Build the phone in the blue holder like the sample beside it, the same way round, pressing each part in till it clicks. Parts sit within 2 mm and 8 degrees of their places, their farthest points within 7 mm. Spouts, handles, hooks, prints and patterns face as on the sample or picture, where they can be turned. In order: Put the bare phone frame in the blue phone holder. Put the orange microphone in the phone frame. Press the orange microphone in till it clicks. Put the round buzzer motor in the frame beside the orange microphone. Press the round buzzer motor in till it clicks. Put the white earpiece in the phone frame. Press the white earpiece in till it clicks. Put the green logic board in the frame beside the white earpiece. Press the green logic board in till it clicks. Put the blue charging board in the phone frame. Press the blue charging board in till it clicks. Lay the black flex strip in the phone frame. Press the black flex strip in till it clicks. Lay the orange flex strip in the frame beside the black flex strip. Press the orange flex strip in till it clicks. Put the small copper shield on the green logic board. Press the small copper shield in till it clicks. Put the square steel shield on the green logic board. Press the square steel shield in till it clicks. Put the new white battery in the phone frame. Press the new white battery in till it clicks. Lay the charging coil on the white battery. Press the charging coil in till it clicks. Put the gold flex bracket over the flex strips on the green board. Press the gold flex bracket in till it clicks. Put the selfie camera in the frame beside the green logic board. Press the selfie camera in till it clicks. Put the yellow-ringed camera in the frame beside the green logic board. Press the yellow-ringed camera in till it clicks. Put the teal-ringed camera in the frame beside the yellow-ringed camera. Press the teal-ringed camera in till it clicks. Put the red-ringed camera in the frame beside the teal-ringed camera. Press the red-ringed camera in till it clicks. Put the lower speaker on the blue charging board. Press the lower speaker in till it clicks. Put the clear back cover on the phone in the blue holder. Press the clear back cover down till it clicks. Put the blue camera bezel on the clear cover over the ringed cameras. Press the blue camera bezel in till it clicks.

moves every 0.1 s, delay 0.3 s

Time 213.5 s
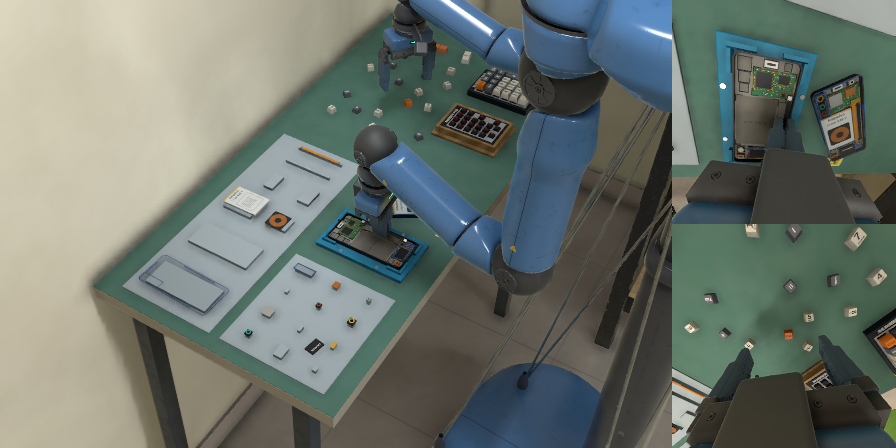C546 R538798646500600499592500538094e599749595 L520808542509599513553484583005e571763479

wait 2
L499500500500501500500
L499500500
hold
L500501500
hold
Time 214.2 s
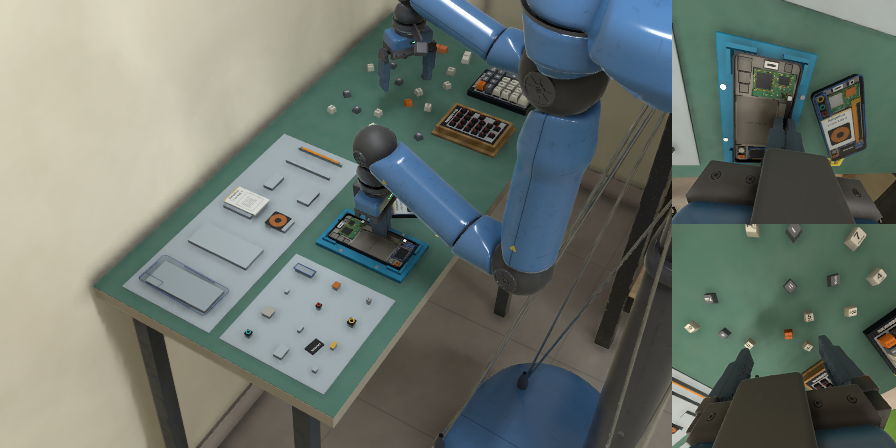C546 R538798646500600499592500538094e599749595 L520808542509599513554484583005e571763479

hold
hold
hold
hold
hold
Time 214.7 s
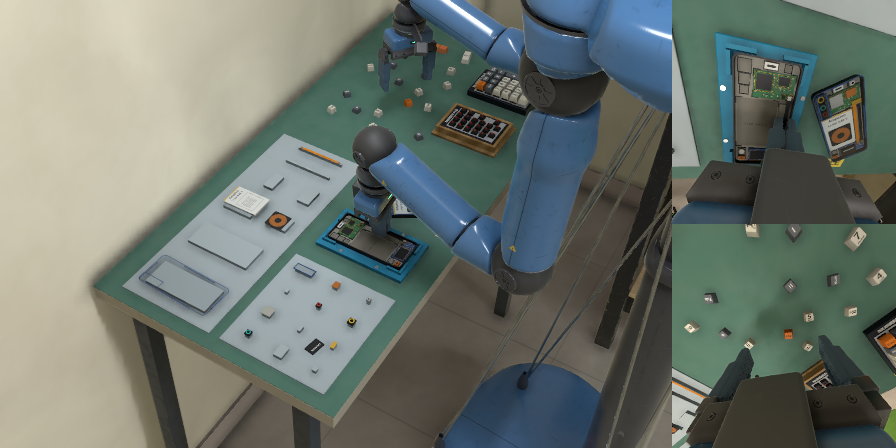C546 R538798646500600499592500538094e599749595 L520808542509599513554484583005e570763479

hold
hold
L500500500500500500504
hold
hold
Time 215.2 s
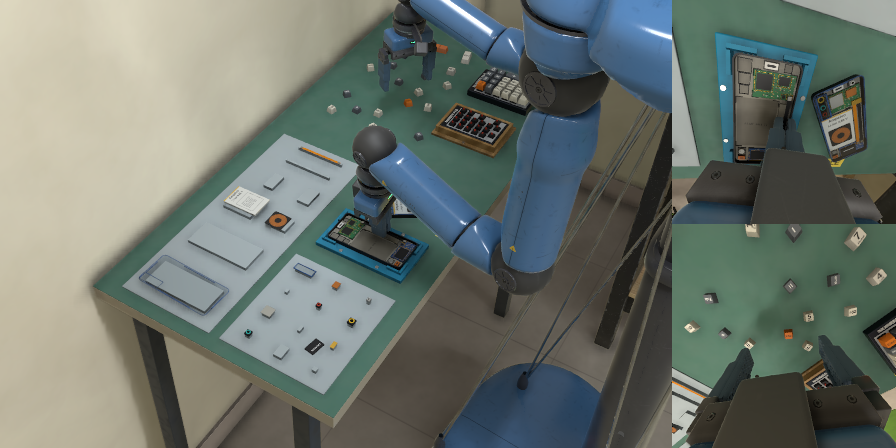C546 R538798646500600499592500538094e599749595 L520808542509599513554484583005e570763479

hold
hold
hold
hold
hold
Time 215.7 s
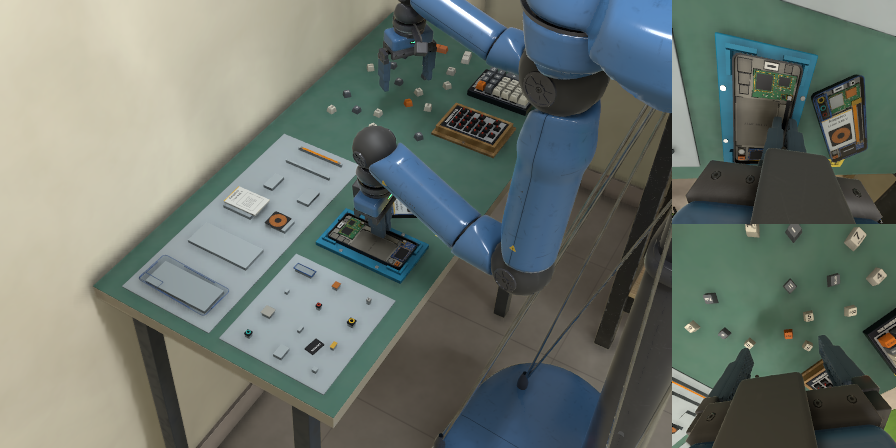C546 R538798646500600499592500538094e599749595 L520808542509599513554484583009e570763479

hold
hold
hold
L501498500496500502500
L502496501493500505500
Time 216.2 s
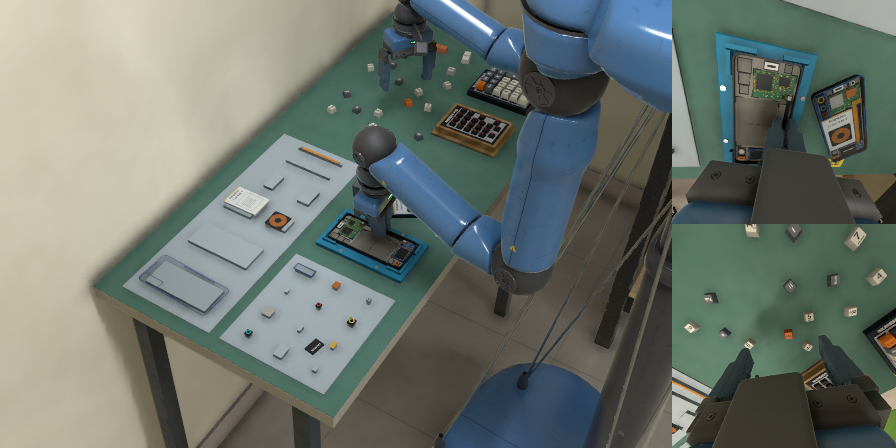C546 R538798646500600499592500538094e599749595 L520808542509599513554484583009e570763479

L504497503492500506500
L506499503492500505500
L505500502495500503500
L502501501498500501500
L500502500
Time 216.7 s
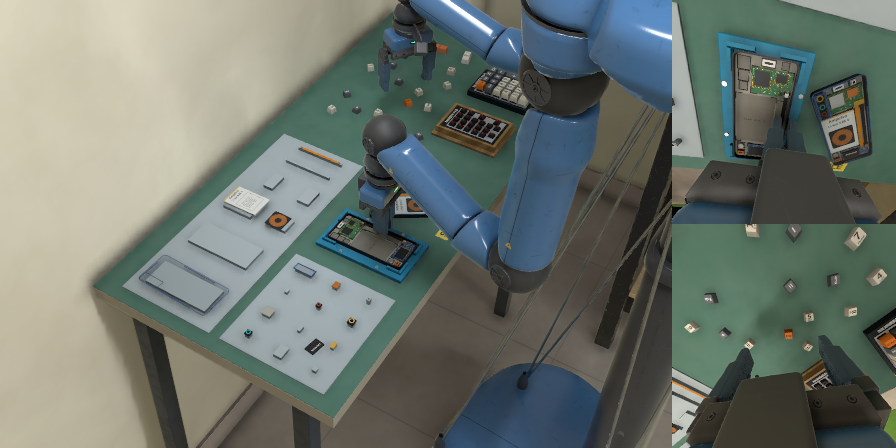C546 R538798646500600499592500538094e599749595 L521807543501600502555498584009e569763480

L500503500
L500505499
L501508499
L501509500
L501511499
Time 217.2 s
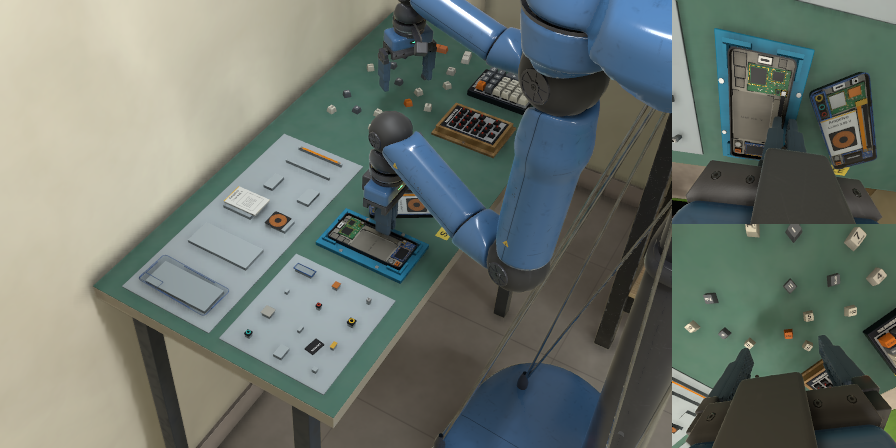C546 R538797646500600499592500538094e599749595 L522809544500600500555500584008e569763480

hold
L501512499
hold
hold
L501507499
L501503499
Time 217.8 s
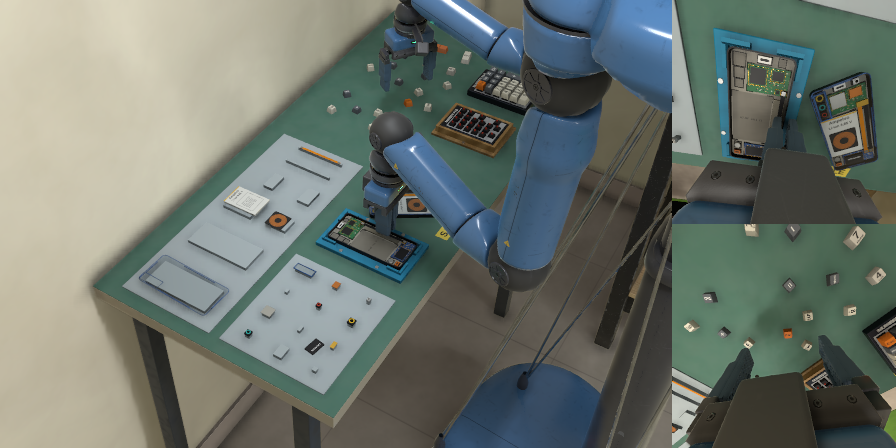C546 R538797645500600499592501538094e599749595 L522809544499600500555501584009e569763481

L501498499
L500494500501500499505
L498489505
L495488511500500500500
L489490520
L483493529500500500508
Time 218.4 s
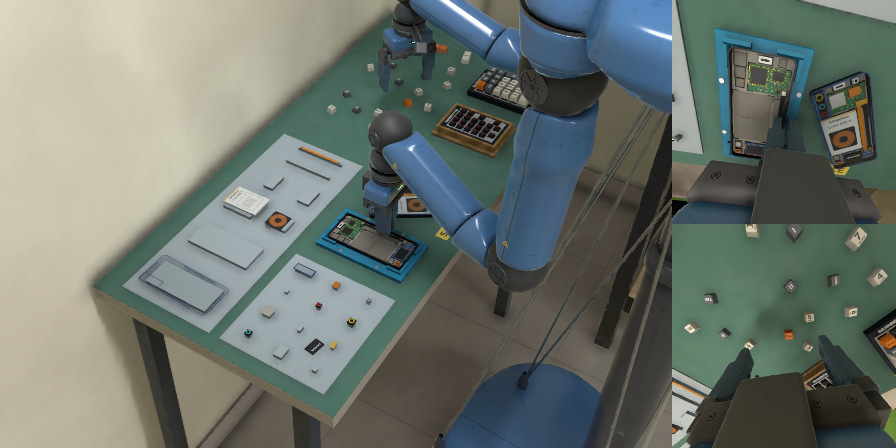C546 R538798646500600499592500538094e599749595 L522807544500600500555500584009e568763482

L479497536
L476499541500500500503
L476499543
L476499543500500500503
L476500542
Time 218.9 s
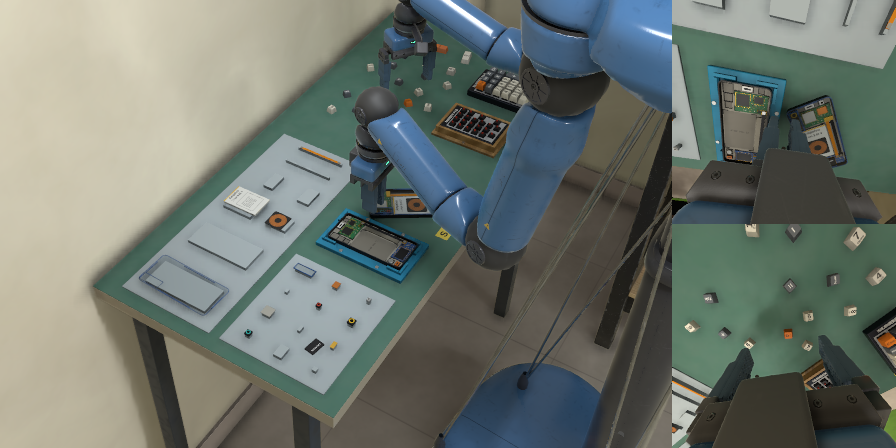C546 R538797646500600499592500538094e599749595 L515803557500600500555500584017e560761493

L476500542501500501503
L476499542
L476499541
L479502536
L483504530
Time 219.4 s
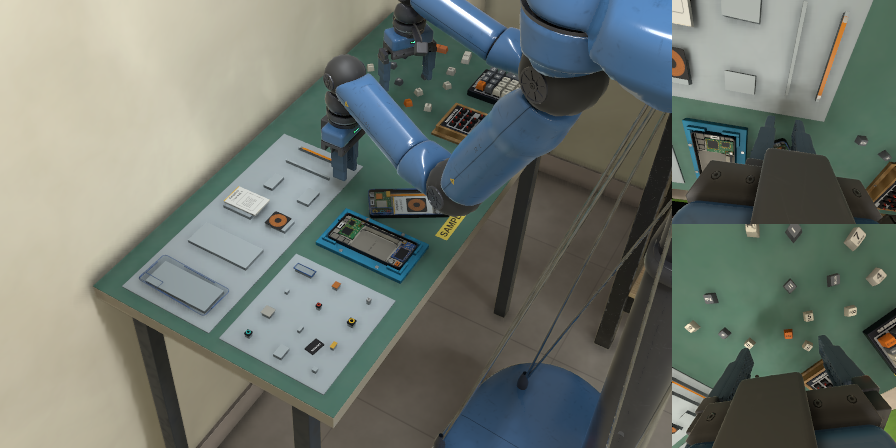C546 R538797646500600499592500538094e599749595 L502803581500600499555500584026e546752515

L489505520
L495504510
L498502503
hold
hold
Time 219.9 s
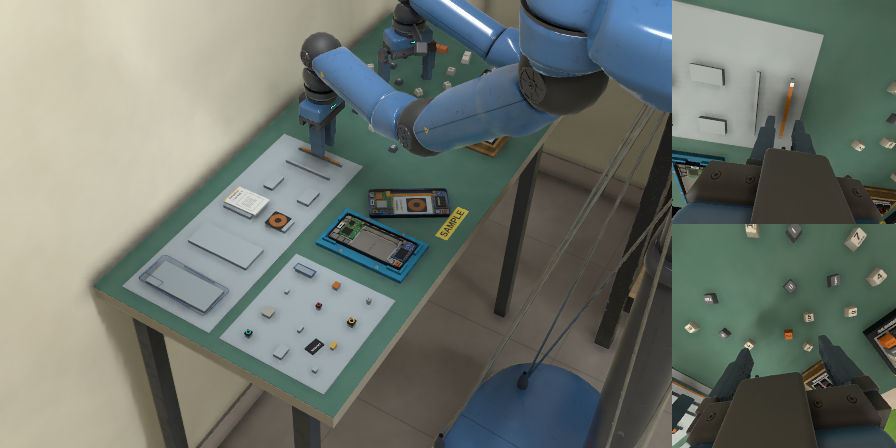C546 R538798646500600499592500538094e599749595 L492805599500600499555500584026e535736533

hold
hold
L499504500500500500493
L498508499
L499509499
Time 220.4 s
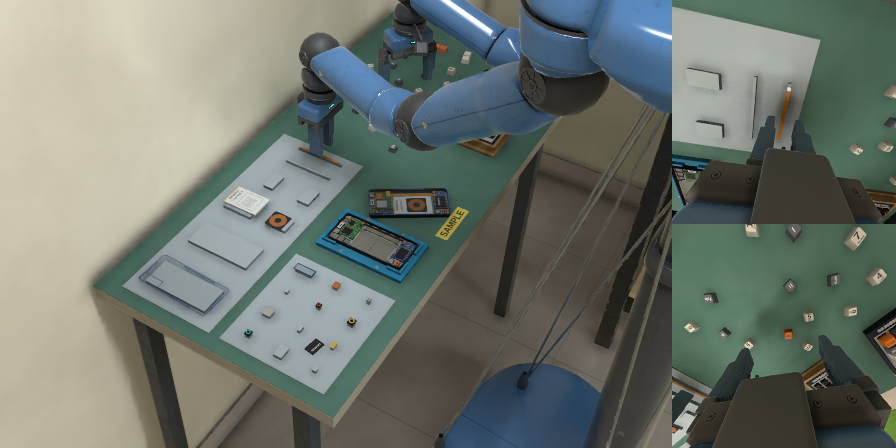C546 R538798646500600499592500538094e599749595 L491805600500600500555500584026e535735534

L500508500
L500506500
L500503500
L500501500
hold
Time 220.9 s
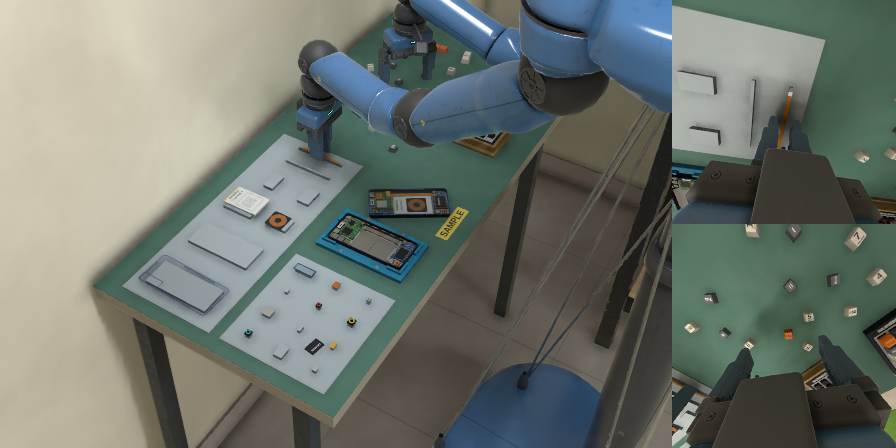C546 R538798646500600499592500538094e599749595 L491810600500600500555500584019e534734534

L500500499500500500487
hold
hold
L501500500
hold
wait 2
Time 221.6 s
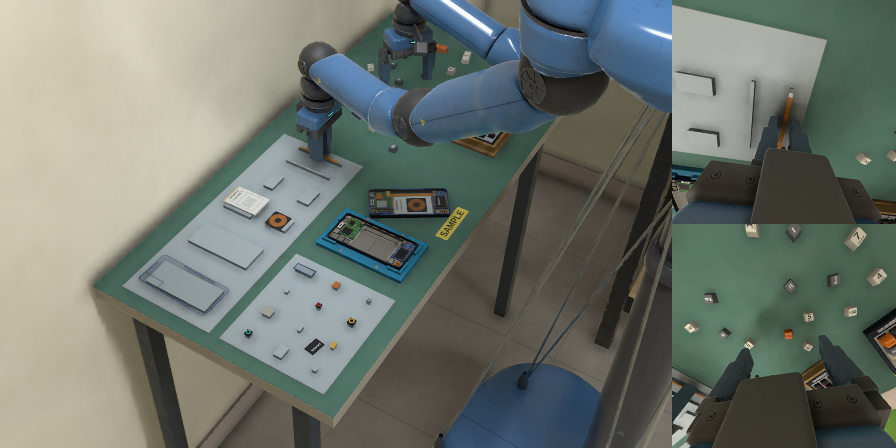C546 R538798646500600499592500538094e599749595 L491810600500600500555500584019e534734534

hold
L500497500501500499500
L500494499502500498508
L502489495503500498500
L506486489
L511487478502500499500
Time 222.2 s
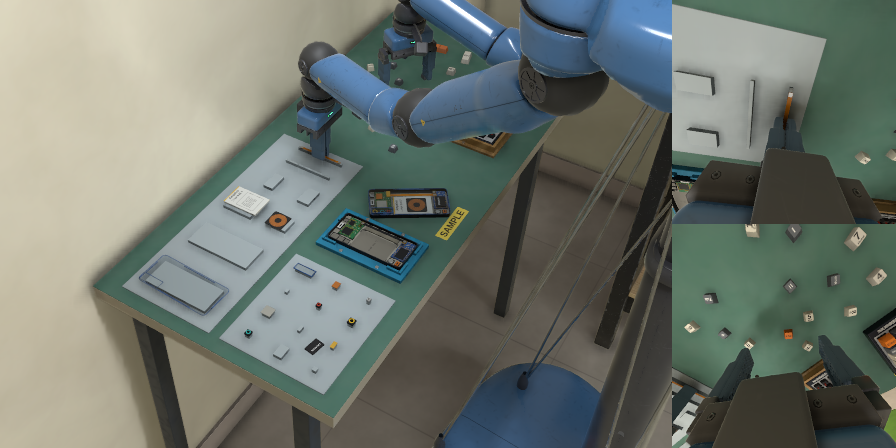C546 R538798646500600499592500538094e599749595 L491809600501600501555499584005e534735534

L516490469503500498500
L521495461503500498500
L523498456502500498500
L523500454502500498500
L524501454502500498500
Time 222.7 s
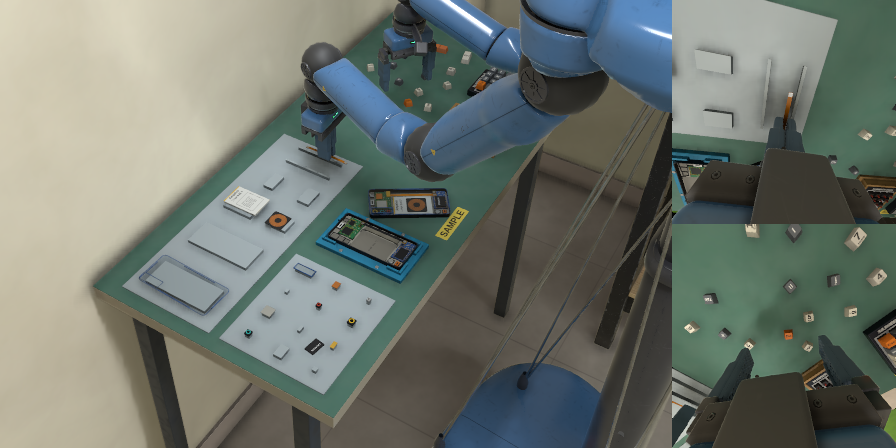C546 R538798646500600499592500538094e599749595 L495804591503600506555493583005e540746522

L524501454501500498500
L524501454501500498500
L524501454502500498500
L523501456502500498500
L520504461
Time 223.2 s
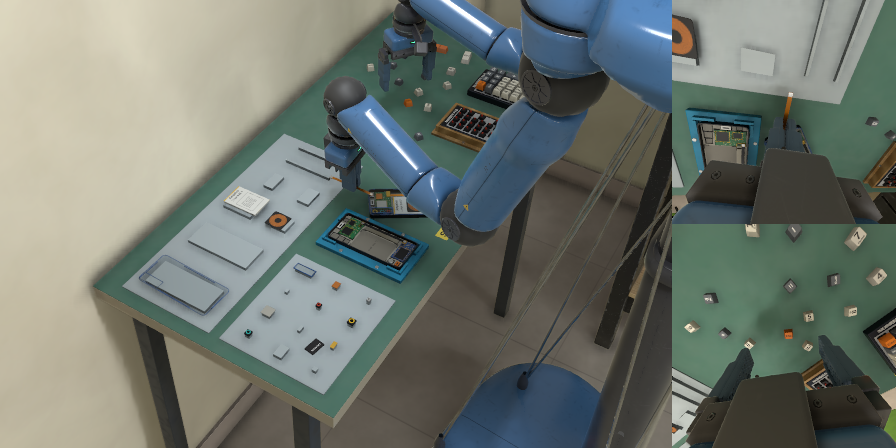C546 R538798646500600499592500538094e599749595 L507803566506599510554488583005e554759499

L516507469
L511508480
L506509489500500500500
L502508495
L500507499
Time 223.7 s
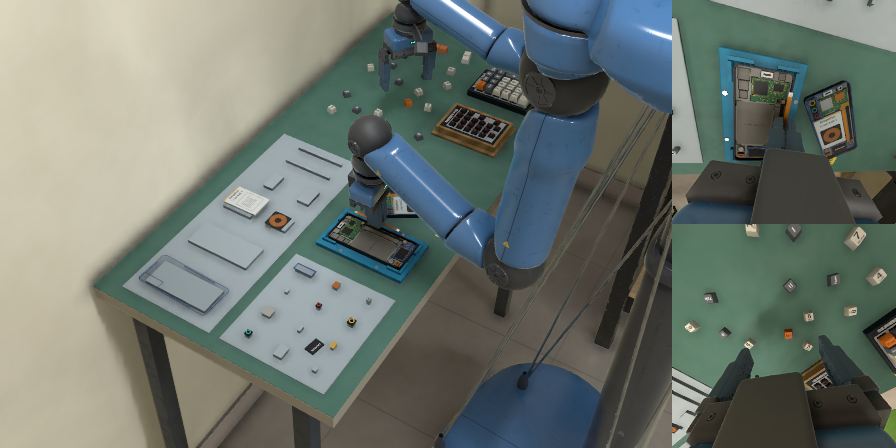C546 R538797645500600499592500538094e599749595 L518805543509599513554484583005e569763481

hold
hold
hold
hold
hold
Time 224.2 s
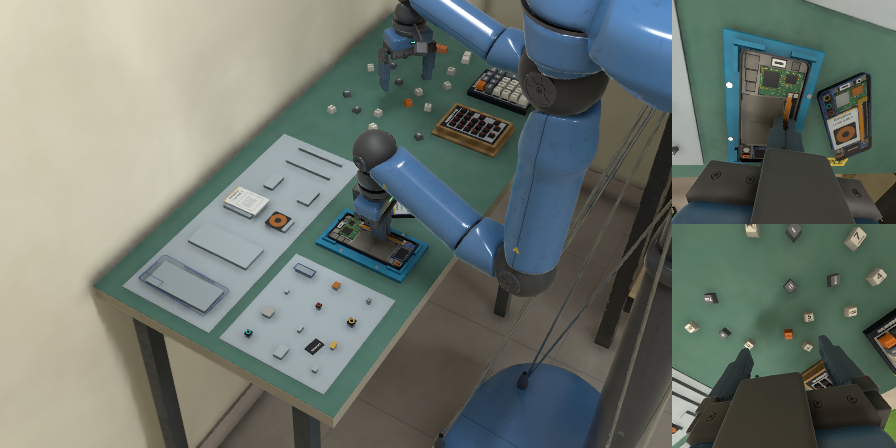C546 R538798646500600499592500538094e599749595 L520809540509599513554484583005e572763478

L501500500500500500510
L501500500500500500504
hold
hold
hold
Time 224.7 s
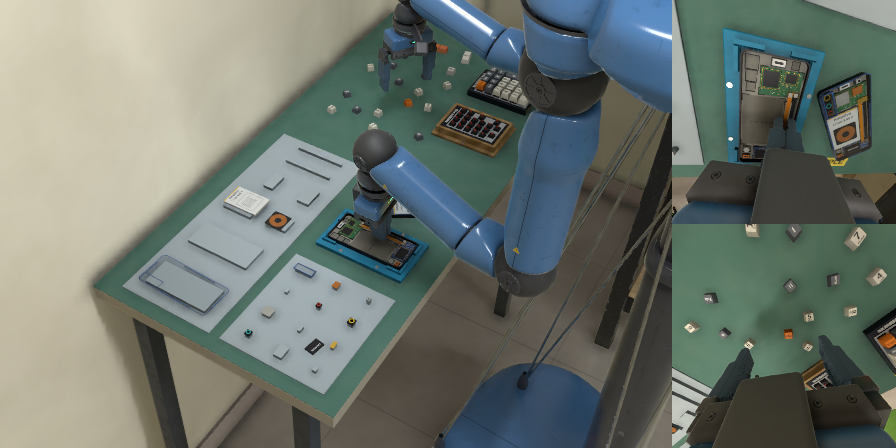C546 R538798646500600499592500538094e599749595 L520808540509599513554484583005e572763478

hold
hold
hold
hold
hold
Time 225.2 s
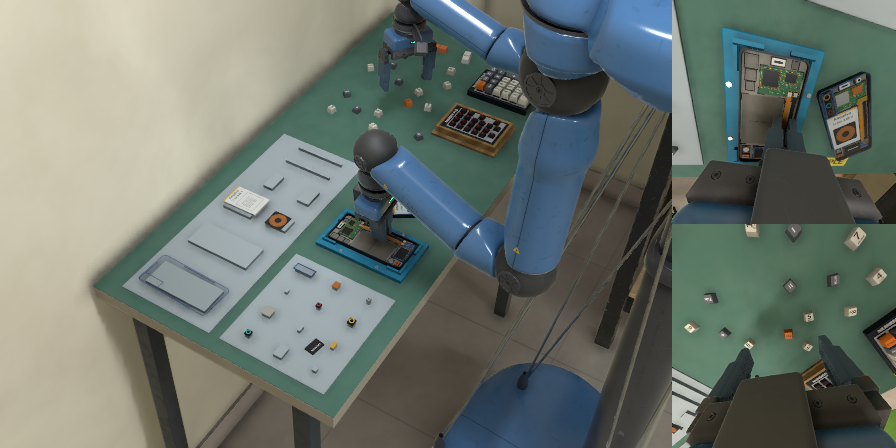C546 R538798646500600499592500538094e599749595 L520808540509599513554484583008e572763478

L499497499496500502500
L498496498493500505500
L497497496492500506500
L496498494492500505500
L497500496495500503500
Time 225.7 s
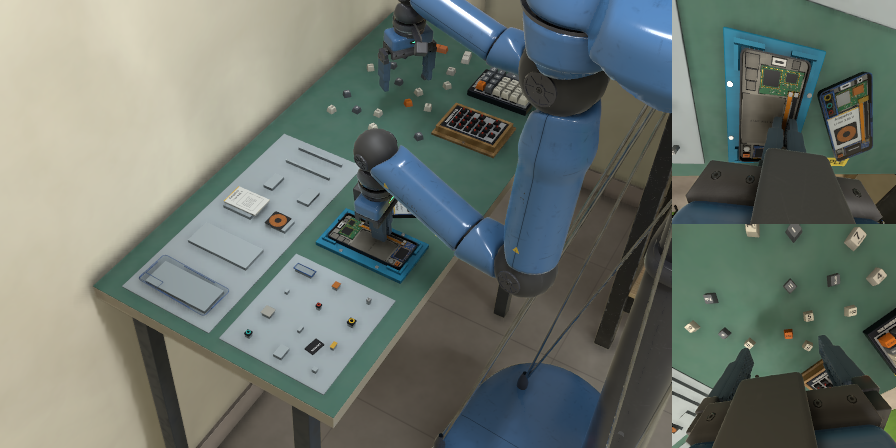C546 R538797646500600499592500538094e599749595 L520808540508599511554487583008e571763478

L499502498
L500502499
L500503499
L500505500
L500507500
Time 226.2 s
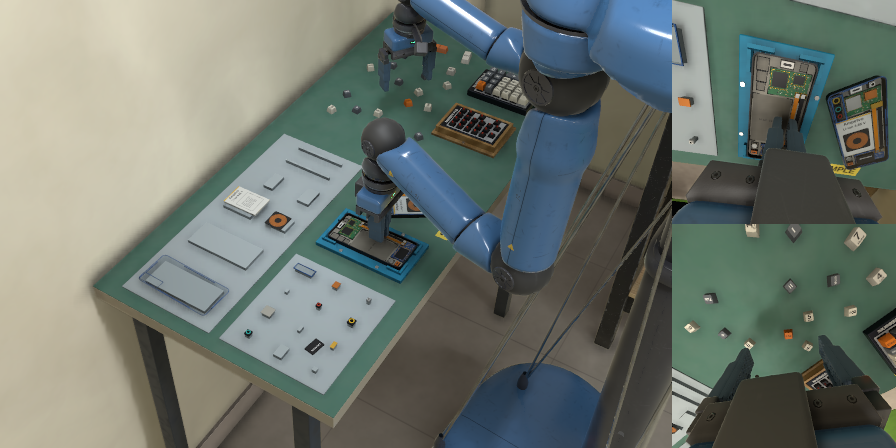C546 R538798646500600499592500538094e599749595 L518808538500600500555500584008e570763479

L500509499
L500511499
L500512499
hold
L500512499499500500500
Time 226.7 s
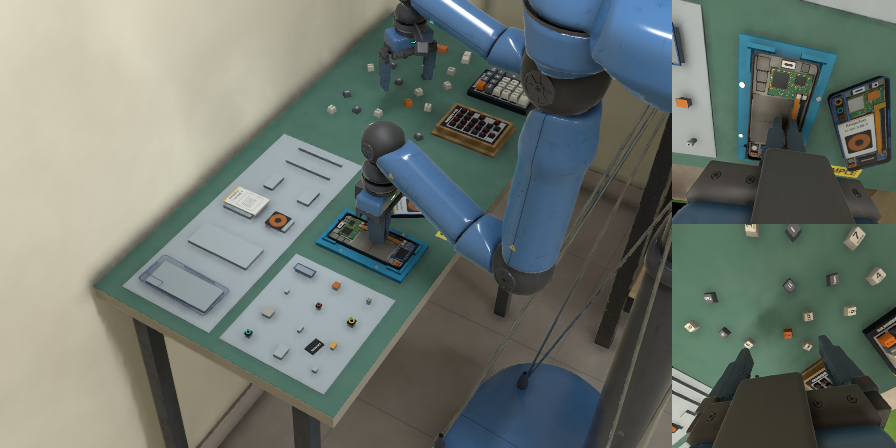C546 R538797645500600499592501538094e599749595 L518809538500600501555499584008e570763479

hold
L500511499
L500507499
L500503499
L500498499
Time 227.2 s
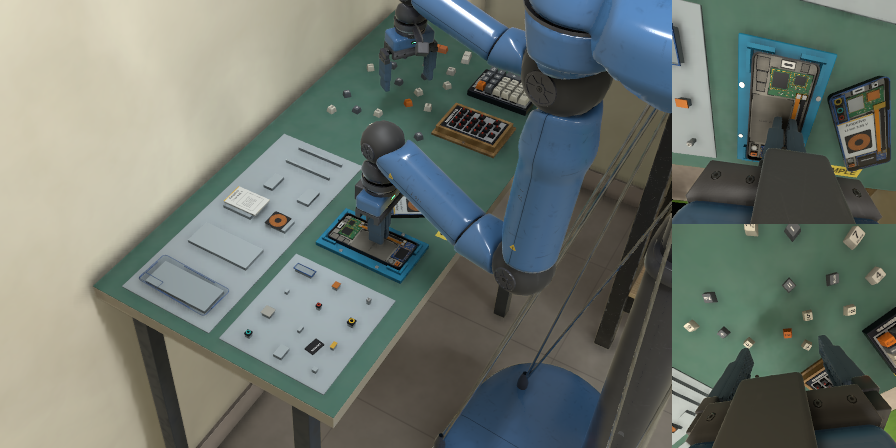C546 R538797645500600499592501538094e599749595 L518809538500600501555499584008e570763479

L500494499499500500506
L497489495
L493488488500500500513
L486490479
L480494470500500500516
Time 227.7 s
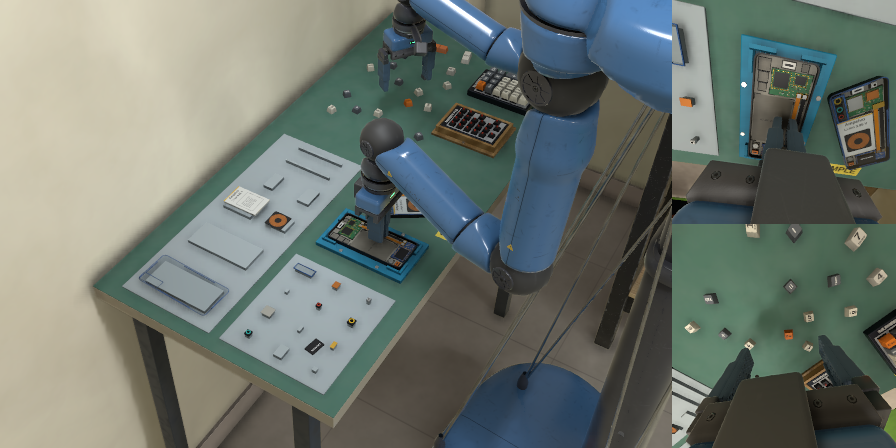C546 R538798646500600499592500538094e599749595 L518807538500600500555500584008e570763479

L474497463
L471499459
L474502462
L479505469
L486505479
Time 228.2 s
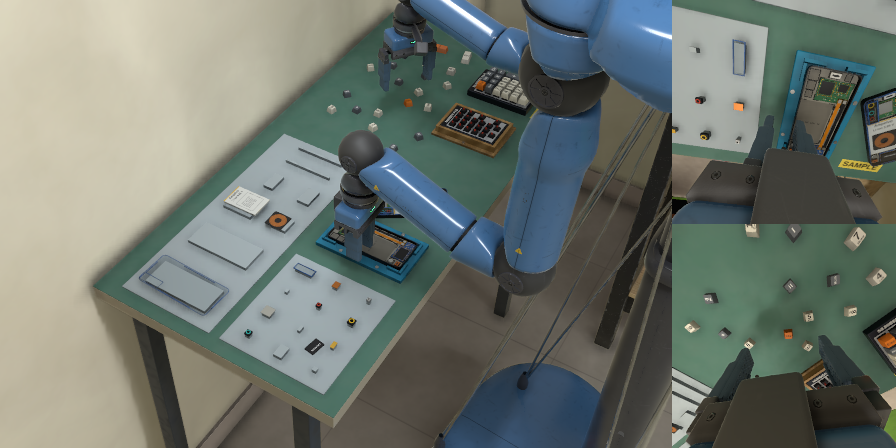C546 R538797646500600499592500538094e599749595 L507803522501600500555499584029e571763478

L492504489
L497503495
hold
L500500500
hold
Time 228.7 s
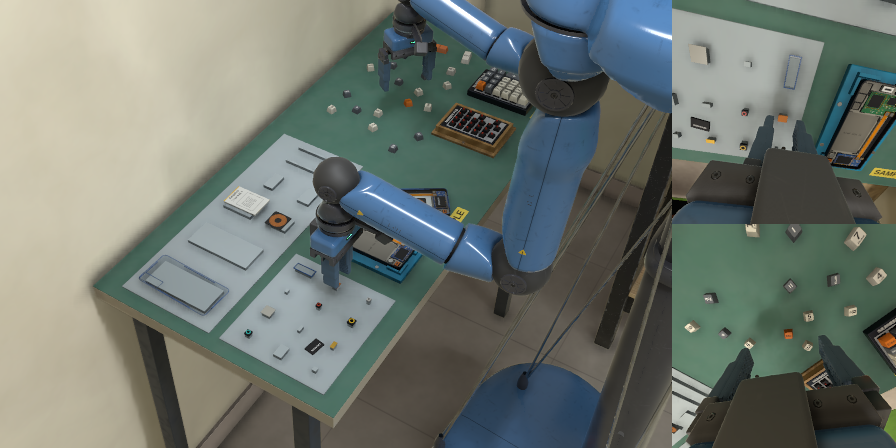C546 R538797646500600499592500538094e599749595 L498805510501600500555500584029e570763479

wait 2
L500504500
L500508500
L500509500
L500508500
L500506500
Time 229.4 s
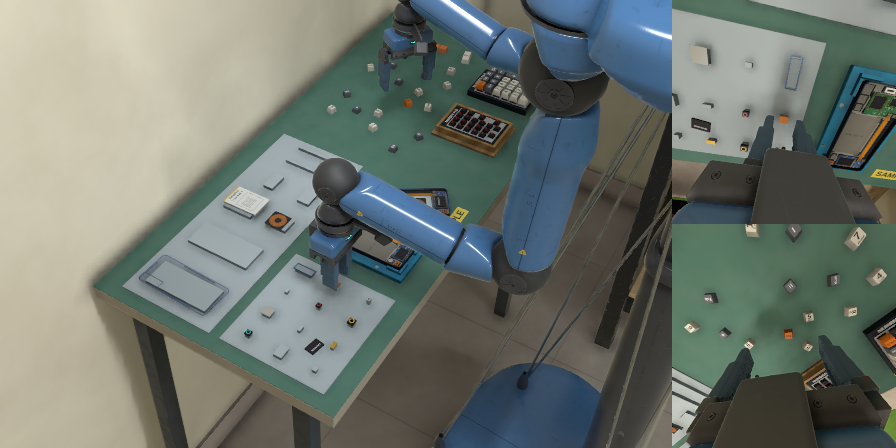C546 R538798646500600499592500538094e599749595 L498807510500600500555500584029e570763479

L500504500
hold
hold
L500499500500500500481
hold
